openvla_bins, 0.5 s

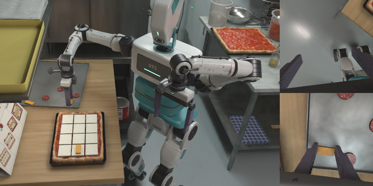R -391 42 1760, -6 81 59, 4 -59 81, 44. L 121 111 1238, -7 81 59, -77 -41 48, 128. Base. Camera 1114, 7 -81 -59

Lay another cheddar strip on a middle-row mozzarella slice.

130 115 115 128 127 127 83 128 128 128 128 128 128 255 128 128 128
